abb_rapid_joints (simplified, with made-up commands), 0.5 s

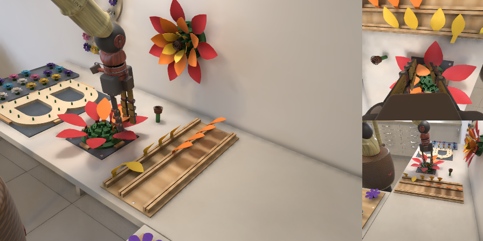R joints -6 -3 52 88 0 35 77, 570 58 78, 14 1 -99, -93 -33 -14, 36. Torso joints 216. Base. Camera 53 -737 647, 59 62 -51, 74 -66 6
MoveAbsJ [-6.2,-3.0,52.0,87.6,-0.5,34.9,77.1], v10, fine, tool0;
g_MoveTo 36.3;
Set_torso [215.7];
Set_base [0.0,0.0,0.0];

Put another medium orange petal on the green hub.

MoveAbsJ [-6.2,-3.0,52.0,87.6,-0.5,34.8,77.2], v10, fine, tool0;
g_MoveTo 53.7;
Set_base [0.2,0.1,0.0];
